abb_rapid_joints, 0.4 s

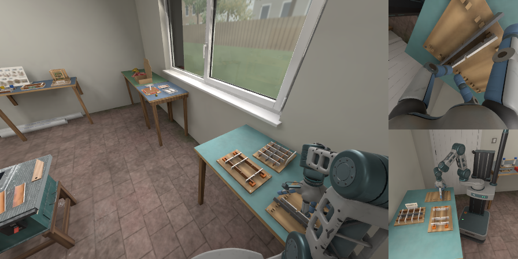R joints 83 -55 9 124 28 55 13, 253 -377 78, -29 -15 -94, 45 -89 0, 11, tips 0 -15 157, 124 0 138, 0 15 158, -124 0 138. Torso joints 543. Base. Camera 27 153 713, 81 -9 -57, -11 -99 0
MoveAbsJ [83.2,-54.9,8.7,124.4,27.8,55.0,13.0], vmax, fine, tool0;
g_MoveTo 10.9;
Set_thumb [0.0,-14.9,157.3];
Set_index [124.0,0.0,138.1];
Set_middle [0.0,15.0,157.7];
Set_ring [-123.7,0.0,138.4];
Set_torso [543.5];
Set_base [0.0,0.0,0.0];

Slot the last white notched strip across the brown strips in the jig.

MoveAbsJ [83.1,-54.2,11.6,126.1,25.1,50.8,16.3], vmax, fine, tool0;
Set_thumb [0.0,-15.0,157.2];
Set_index [124.3,0.0,137.8];
Set_middle [0.0,15.0,157.8];
Set_ring [-123.9,0.0,138.1];
